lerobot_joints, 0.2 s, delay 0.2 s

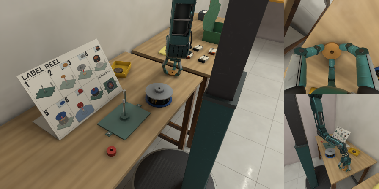R joints 65 1 78 -17 -43 -154, 213 -337 17, 0 0 -100, -13 99 0, 49, tips 0 -31 152, 29 17 152, -29 17 152. Torso joints 835. Base. Camera -155 695 687, 38 -69 -62, -87 -49 1
{"j1.pos": 65.1, "j2.pos": 1.4, "j3.pos": 78.5, "j4.pos": -16.6, "j5.pos": -42.6, "j6.pos": -154.1, "grip.pos": 33, "thumb_x.pos": 0.0, "thumb_y.pos": -31.5, "thumb_z.pos": 152.0, "index_x.pos": 28.6, "index_y.pos": 16.5, "index_z.pos": 152.0, "middle_x.pos": -28.8, "middle_y.pos": 16.6, "middle_z.pos": 151.9, "t1.pos": 834.8, "forward.pos": 0.0, "left.pos": 0.0, "turn_left.pos": 0.0}

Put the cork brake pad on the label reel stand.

{"j1.pos": 59.9, "j2.pos": -7.5, "j3.pos": 95.2, "j4.pos": -11.2, "j5.pos": -49.2, "j6.pos": -162.6, "grip.pos": 23, "thumb_x.pos": 0.0, "thumb_y.pos": -22.4, "thumb_z.pos": 149.1, "index_x.pos": 16.6, "index_y.pos": 10.1, "index_z.pos": 147.9, "middle_x.pos": -16.8, "middle_y.pos": 10.2, "middle_z.pos": 147.9, "t1.pos": 835.0, "forward.pos": 0.0, "left.pos": 0.0, "turn_left.pos": 0.0}
